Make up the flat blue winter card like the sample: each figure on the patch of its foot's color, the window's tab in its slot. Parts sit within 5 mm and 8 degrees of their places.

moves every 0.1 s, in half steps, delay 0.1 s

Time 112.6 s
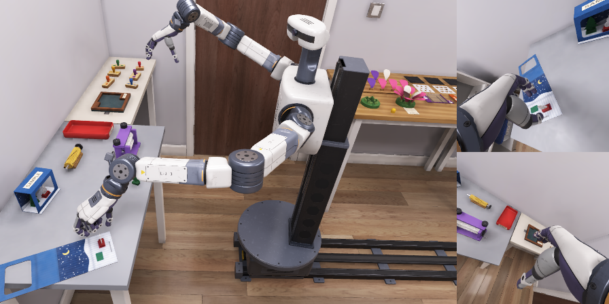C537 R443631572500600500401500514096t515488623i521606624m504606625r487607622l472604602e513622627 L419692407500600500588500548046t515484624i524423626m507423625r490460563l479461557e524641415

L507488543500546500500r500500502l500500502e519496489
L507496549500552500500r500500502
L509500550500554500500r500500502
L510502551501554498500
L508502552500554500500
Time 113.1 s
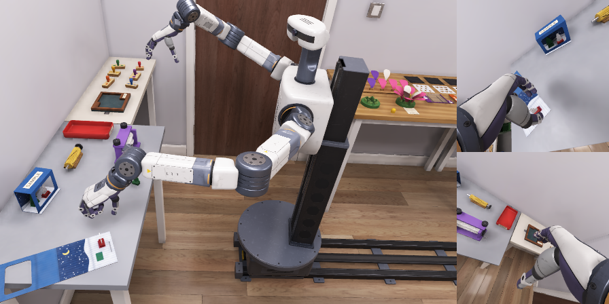C537 R443631572500600500401500514096t515488623i521606624m504606625r487607622l472604602e513622627 L421690420500600499600500506046t515484624i524423626m507423625r490460566l478461559e527642413

L509500550502554501500
L509500550502554501500
L509500550501554498500
L508502552500556500500e481498511
L508500552500556500500
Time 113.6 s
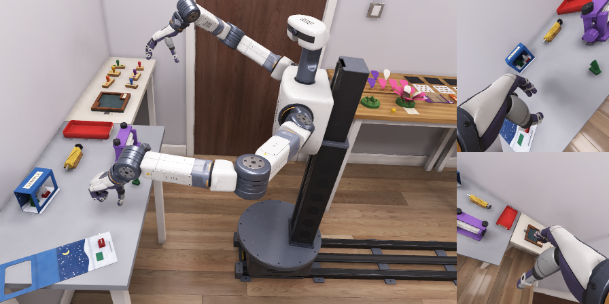C537 R443631572500600500401500514096t515488623i521606624m504606625r487607622l472604602e513622627 L423691433500600500591500459046t515484624i524423626m507423625r490460566l479461559e526644414

L508500552500554500500
L509500550500554500500
L510502551500556500500
L509502550500554500500
L508500552501554498500
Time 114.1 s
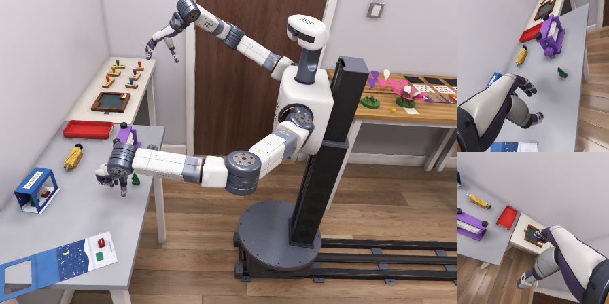C537 R443631572500600500401500514096t515488623i521606624m504606625r487607622l472604602e513622627 L426691446500600500561500421046t515484624i524423626m507423625r490460566l479461559e519645418

L508500552501556498500
L509500553500556500500e459498536
L509502550500554500500e459494539
L509500550500554500500
L509500550500554500500
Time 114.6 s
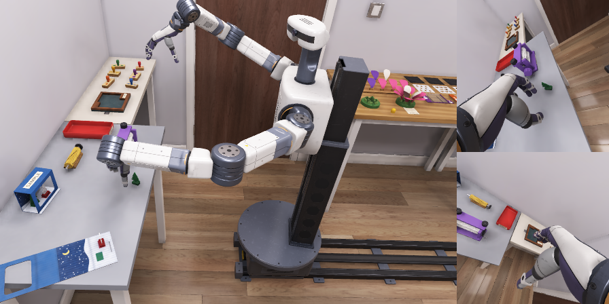C537 R443631572500600500401500514096t515488623i521606624m504606625r487607622l472604602e513622627 L428691459500600500517500401046t515484624i524423626m507423625r490460566l479461559e509645428

L508500552500554500500
L508500552498554499500
L508506547498548499500
L507512539500540500500
L505516527500530500500
